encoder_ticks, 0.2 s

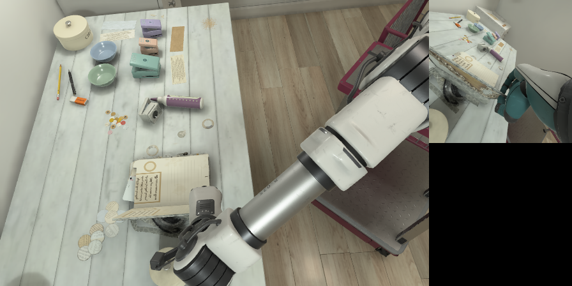R joints -2 60 -18 59 -19 89 129, 915 -287 893, -8 -8 -99, -70 -70 11, 0, tips 18 38 104, 19 57 105, 6 44 64, -10 41 57. Camera 1020 -100 1552, -33 -38 -86, -66 75 -7
2022,2725,1839,2724,1831,3058,3518,0,18,38,104,19,57,105,6,44,64,-10,41,57

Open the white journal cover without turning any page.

2010,2795,1836,2635,1829,3113,3527,0,18,37,103,19,60,104,6,44,65,-10,41,58
